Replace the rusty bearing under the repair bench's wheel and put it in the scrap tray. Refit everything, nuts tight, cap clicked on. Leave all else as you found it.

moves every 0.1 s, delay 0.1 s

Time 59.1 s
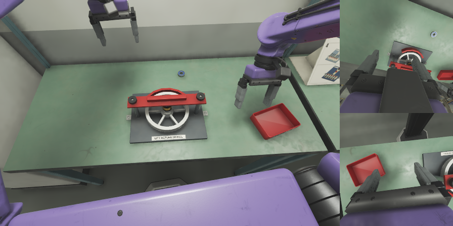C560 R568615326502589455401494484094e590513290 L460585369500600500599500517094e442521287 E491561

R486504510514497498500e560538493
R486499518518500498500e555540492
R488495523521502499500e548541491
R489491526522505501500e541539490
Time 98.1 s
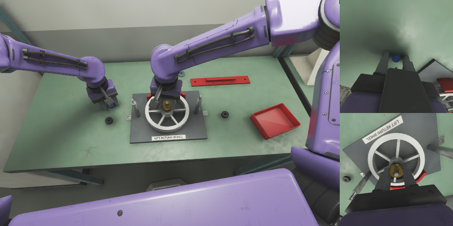C560 R498629335500600500400500494035e570534317 L437648345500600500589500545040e418532291 E491561

R500500500500422500500e517531512
R499500500500422500500
R499500500500422500500e513530510
R499500500500421500500
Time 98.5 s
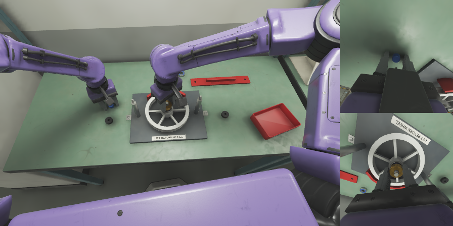C560 R498629335500600500442500419035e575544321 L437648345500600500589500545040e418532291 E491561

R499500500500421500500e511528507 L500500500
R499500500500421500500
R499500500500422500500e509527505
R499500500500422500500
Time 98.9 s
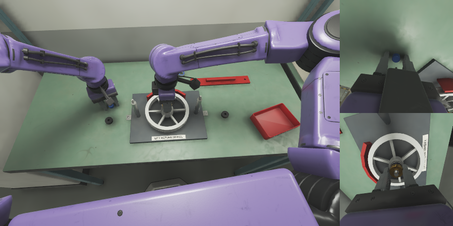C560 R498629335500600500528500404035e578553323 L437648346500600500589500545040e418532291 E491561

R499500500500422500500e506527504
R499500500500421500500
R500500500500421500500e506525502
R500500500500421500500
